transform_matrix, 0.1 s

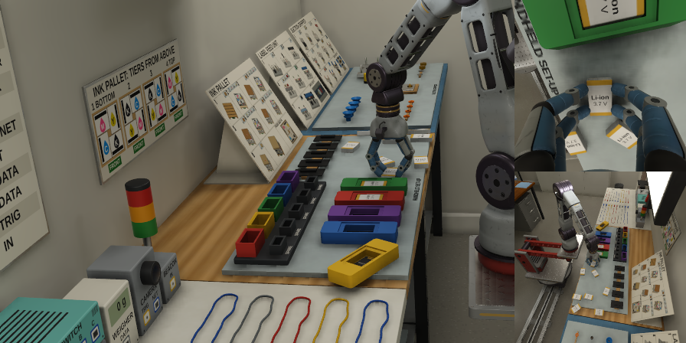R 614 -257 831, 0 0 -100, 99 -16 0, 32, tips 18 -24 146, 18 24 146, -18 24 146, -18 -24 146. Base. Camera 406 1586 1506, 28 -90 -33, -96 -26 -11
matrix: 0.159 0.987 0.002 0.614 0.987 -0.159 -0.003 -0.257 -0.003 0.002 -1.000 0.831; gripper: 0.032; thumb: 0.018 -0.024 0.146; index: 0.018 0.024 0.146; middle: -0.018 0.024 0.146; ring: -0.018 -0.024 0.146
base: 0.000 0.000 0.000

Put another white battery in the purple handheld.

matrix: 0.159 0.987 0.002 0.614 0.987 -0.159 -0.003 -0.257 -0.003 0.002 -1.000 0.834; gripper: 0.017; thumb: 0.018 -0.017 0.144; index: 0.018 0.013 0.143; middle: -0.018 0.014 0.142; ring: -0.018 -0.014 0.143
